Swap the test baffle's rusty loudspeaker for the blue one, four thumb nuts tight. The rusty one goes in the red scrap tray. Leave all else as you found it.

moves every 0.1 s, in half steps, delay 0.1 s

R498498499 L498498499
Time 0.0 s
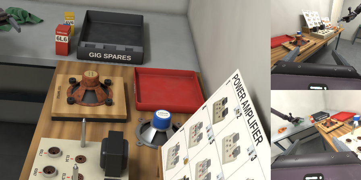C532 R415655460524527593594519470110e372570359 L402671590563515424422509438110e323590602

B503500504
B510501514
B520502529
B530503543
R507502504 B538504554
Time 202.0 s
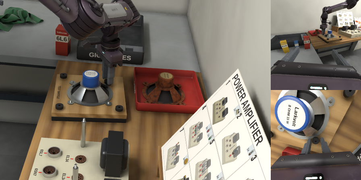C532 R495699574501600500435500576031e478610504 L378671645593515466465509407110e297592614

R499498497499386502500
R500500496500386500500
R502498497500386500500
R499498497500386500500e517472514
R498498499502386501500
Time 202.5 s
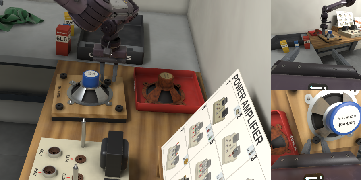C532 R495699574500600500403500477031e483603505 L378671645593515466465508407110e297592614

R499498497500386500500
R500498496500386500500
R499498497500386500500
R499498497500384500500
R499498497500384500500
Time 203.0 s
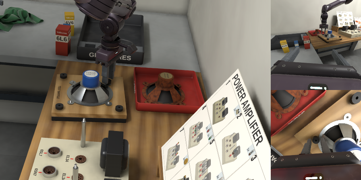C532 R495698574500600500475500403031e486597508 L378671645593515466465508407110e297592614

R499498497502386501500
R499500497502386501500
R499500497500386500500
R499498497500386500500
R499498497500386500500
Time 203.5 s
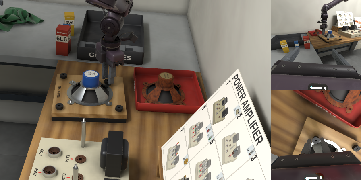C532 R495699574500600500574500433031e488591511 L378671645593515466465508407110e297592614

R499498497500386500500e504468519
R499498497502386501500
R501498498502386501500
R499500497500386500500
R499502497501386498500
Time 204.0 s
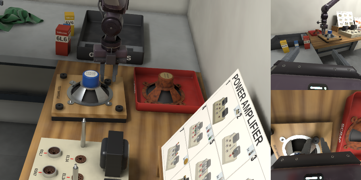C532 R495699574500600500594500535031e490583516 L378671645593515466465509407110e297592614

R499502497500392500500
R500500496500434500500
R499498497500478500500
hold
hold
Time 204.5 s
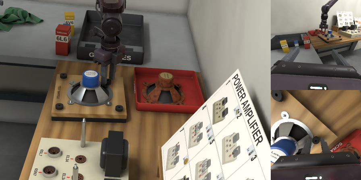C532 R495699574500600500564500577031e490580518 L378671645593515466465508407110e297592614

R499498497502500501486
hold
hold
hold
hold
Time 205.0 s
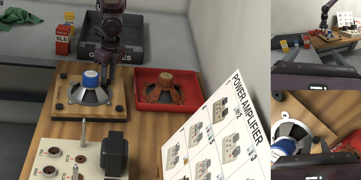C532 R495699574500600500564500577025e490580518 L378671645593515466465508407110e297592614

hold
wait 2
R500500496500508500500
R500500496500548500500
R500500496500592500500
R500500496500612500500
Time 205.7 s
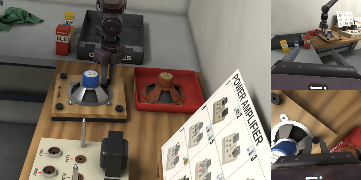C532 R495699574500600500581500558025e490582516 L378671645593515466465508407110e297592614

R500500496500614500500
R499500497500614500500
R499500497500614500500
R499500497500616500500
R499500497500616500500
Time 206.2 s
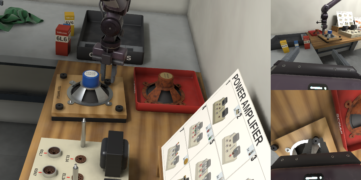C532 R495699574500600500589500455025e489590511 L378671645593515466465508407110e297592614

R499500497500614500500
R499500497500614500500
R499500497500614500500
R499500497500614500500e490518496
R499500497500614500500
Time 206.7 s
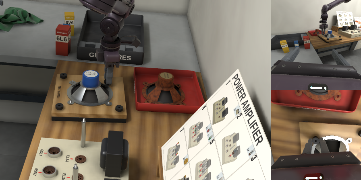C532 R496699574500600500501500400025e487596508 L378671645593515466465508407110e297592614

R499500497500614500500
R498500499500616500500
R498500499502616501500
R498500499502614501500
R498500499500614500500
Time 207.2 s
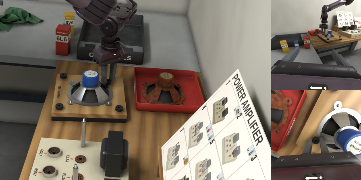C532 R495699574500600500412500453025e483603505 L378671645593515466465508407110e297592614

R498500499500614500500
R498500499500614500500
R501500498503614499500
R501500498503614499500
R501500498500614500500e483516504
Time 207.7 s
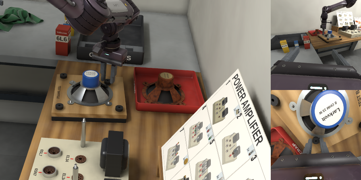C532 R495699574500600500417500556025e479609504 L378671645593515466465508407110e297592614

R501500498500608500500
R501500498500568500500
hold
hold
hold
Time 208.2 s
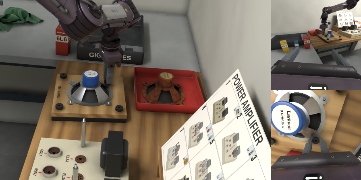C532 R495699574500600500466500594025e476612504 L378671645593515466465509407110e297592614

R501500498501500498510
R501500498501500498506
hold
hold
hold
R499498497
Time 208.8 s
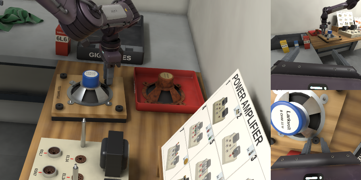C532 R496699574500600500466500594031e476612504 L378671645593515466465508407110e297592614

R498496496500474500500
R498494496500428500500
R499494497500396500500
R501496498500386500500
R501498498500384500500
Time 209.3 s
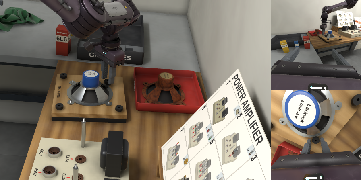C532 R495699574500600500420500560031e480608504 L378671645593515466465509407110e297592614

R500498496500386500500
R499498497500386500500
R499498497500386500500
R499498497500386500500e515472514
R499498497500386500500
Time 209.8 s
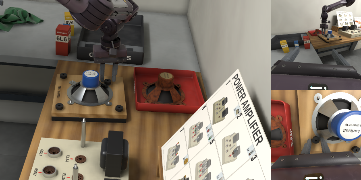C532 R495699574500600500410500457031e484602506 L378671645593515466465508407110e297592614

R501498498500386500500
R499498497500386500500
R499498497500384500500
R499498497500384500500
R499498497500386500500
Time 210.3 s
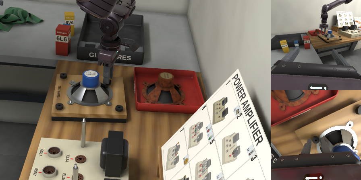C532 R495699574500600500497500400031e487595508 L378671645593515466465508407110e297592614

R499498497500386500500
R499498497502386501500
R499498497502386501500
R499498497500386500500
R499498497500386500500e503470525
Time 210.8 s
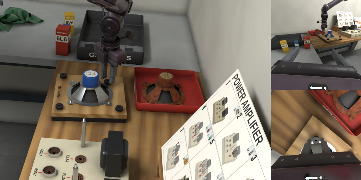C532 R495698574500600500587500451031e489589511 L378671645593515466465508407110e297592614

R499500497500386500500
R499500497500386500500
R499502497500386500500
R499500497500386500500
R500500496500412500500
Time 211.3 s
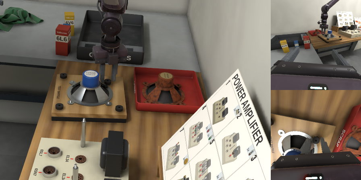C532 R495699575500600500584500554031e490581517 L378671645593515466465508407110e297592614

R501500498502458501500
hold
R500498496500500500500
hold
R499498497500500500486
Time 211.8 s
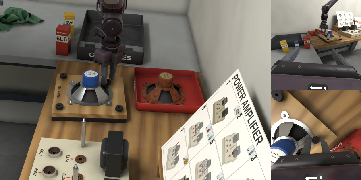C532 R495699574500600500564500577031e490580518 L378671645593515466465508407110e297592614

hold
hold
hold
hold
hold
R500500496501500498492
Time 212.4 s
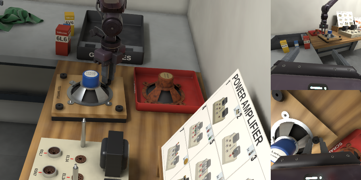C532 R495699574500600500564500577023e490580518 L378671645593515466465508407110e297592614

hold
R499500497500526500500
R499500497500572500500
R499500497500602500500
R499500497502612501500
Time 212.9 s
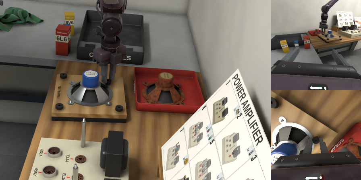C532 R495699574500600500587500550023e490583516 L378671645593515466465508407110e297592614

R499500497502612501500
R499500497500612500500
R499500497500614500500
R499500497500612500500
R499500497500612500500
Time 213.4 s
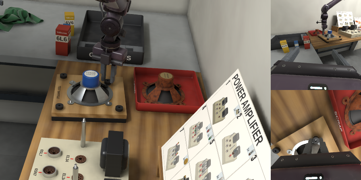C532 R495699574500600500585500448023e488591511 L378671645593515466465508407110e297592614

R499500497500612500500
R499500497500612500500
R499500497500612500500
R499500497500612500500
R499500497500612500500e490518494
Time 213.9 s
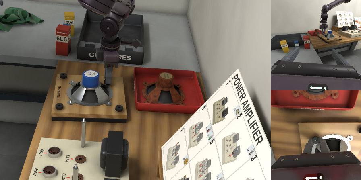C532 R495699574500600500495500400023e486598508 L378671645593515466465508407110e297592614

R499500497500614500500
R499500497500612500500
R499500497500612500500
R499498497500612500500
R499498497500612500500
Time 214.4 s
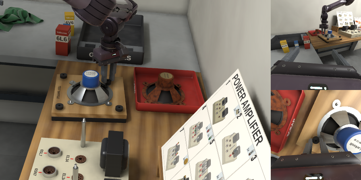C532 R495699574500600500410500456023e483604506 L378671645593515466465508407110e297592614

R499500497502612501500
R499500497500612500500
R499500497500612500500
R499500497500588500500
R499500497500542500500
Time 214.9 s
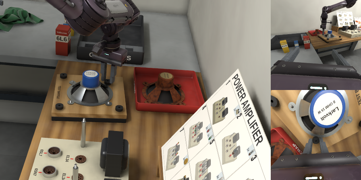C532 R495699574500600500417500556023e478609504 L378671645593515466465508407110e297592614

hold
hold
R499498497501524498500e501498503
R499498497501544498500
R499498497502532501500
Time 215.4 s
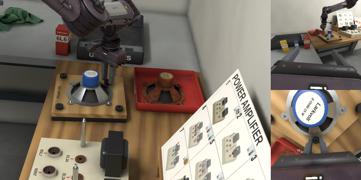C532 R495699574501600500431500572023e478610504 L378671645593515466465508407110e297592614

hold
R499498497500504500500
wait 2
R499500497500502500510
R499500497500502500507
hold
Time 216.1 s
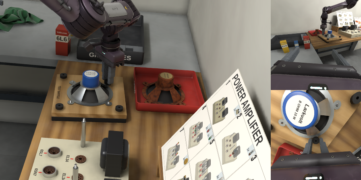C532 R495699574500600500438500578024e478610504 L378671645593515466465509407110e297592614

hold
hold
hold
R500496496500496500500
R499490497502476501500
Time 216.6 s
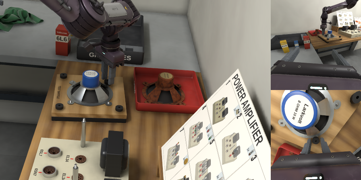C532 R495699574500600500437500578031e478610504 L378671645593515466465508407110e297592614

R501484498502452501500
R502478497500424500500
R503474495500402500500
R510478485500392500500
R518484476500390500500
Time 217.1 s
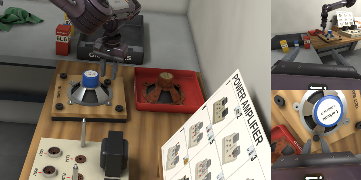C532 R496694573500600500401500514031e483605503 L378671645593515466465508407110e297592614

R525490468500390500500
R527494465500390500500
R527494465500390500500
R526492467502388501500
R526494467502388501500
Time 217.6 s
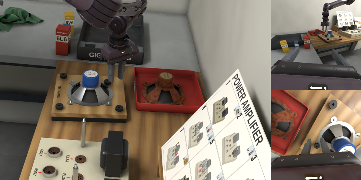C532 R504692565500600500439500421031e489598497 L378671645593515466465508407110e297592614

R524494466501390498500
R518496461501390498500
R511498460500390500500
R505500456500390500500
R500502455500390500500e513472475
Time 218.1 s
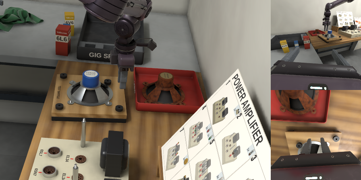C532 R508691555500600500538500408031e493591489 L378671645593515466465508407110e297592614

R498502454500388500500
R499502457500390500500
R497502456500390500500
R497502456500388500500
R497502456500390500500
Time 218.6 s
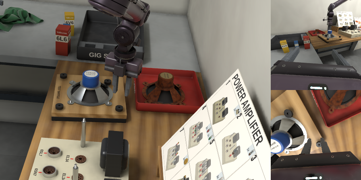C532 R508692543500600500599500488031e496584481 L378671645593515466465508407110e297592614

R496502457500394500500
R498502466502412501500
R500502474500438500500
R500500486500466500500
hold
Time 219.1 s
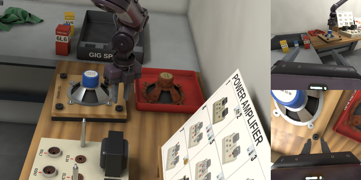C532 R507693535500600500583500555031e496580476 L378671645593515466465509407110e297592614

hold
hold
R498506499
R498516499
R498524499
R498528499
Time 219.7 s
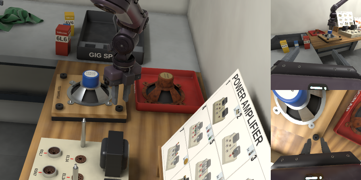C532 R507696535500600500583500555031e496581477 L378671645593515466465509407110e297592614

R498526499
R498518499
R500508500
hold
hold
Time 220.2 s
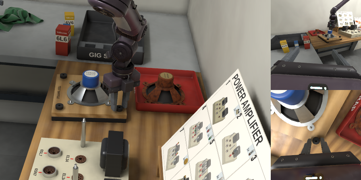C532 R507701536500600500583500555031e495584479 L378671645593515466465509407110e297592614

hold
R499498497500500500486
hold
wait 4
R499496497
R499488497
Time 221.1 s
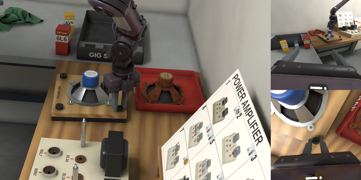C532 R507701536500600500583500555025e495584479 L378671645593515466465508407110e297592614

R495482504
R485480512
R472484522
R459492531
R460500529
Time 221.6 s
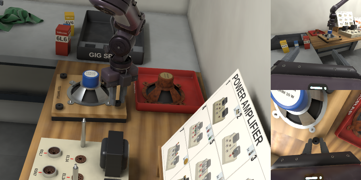C532 R503696540500600500583500555025e496583480 L378671644593515466465509407110e297592614

R474504519e501504524
R488502507
R497500501
hold
hold
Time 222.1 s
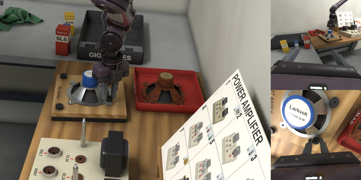C532 R498697544500600500583500555025e496583483 L378671645593515466465508407110e297592614

hold
R499502497
R499504497
R499506497
R501508498500506500500
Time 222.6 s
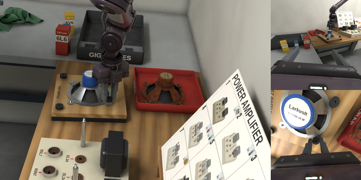C532 R498698544500600500583500555025e496584483 L378671645593515466465508407110e297592614

R499506497500548500500
R499502497500592500500
R499502497500610500500
R499502497500614500500
R499502497500616500500
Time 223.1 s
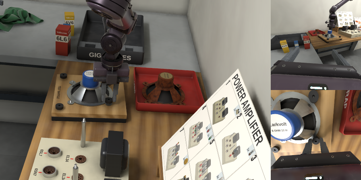C532 R498699544500600500600500491025e494588481 L378671645593515466465509407110e297592614

R499500497500616500500
R499500497500614500500
R499500497500614500500
R499500497500616500500
R499500497500616500500
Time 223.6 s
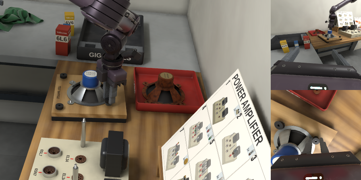C532 R498699543500600500538500407025e491593478 L378671645593515466465508407110e297592614

R499500497498614499500e492514502
R499500497498614499500
R499500497500614500500
R499500497500614500500
R499500497500614500500
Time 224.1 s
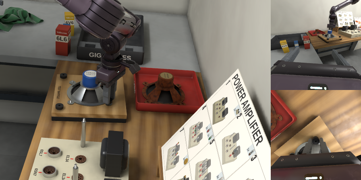C532 R498699543500600500435500424025e489598476 L378671645593515466465508407110e297592614

R498500499500616500500
R498500499500616500500
R498500499500614500500
R498500499502614501500
R498500499502614501500e490516501
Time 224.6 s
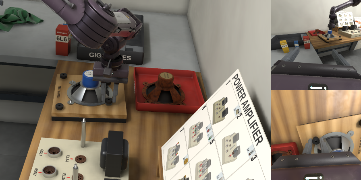C532 R498699543500600499402500522025e485603475 L378671645593515466465508407110e297592614

R498500499500614500500
R498500499500616500500
R501500498500616500500
R501500498500606500500
R501500498501566498500
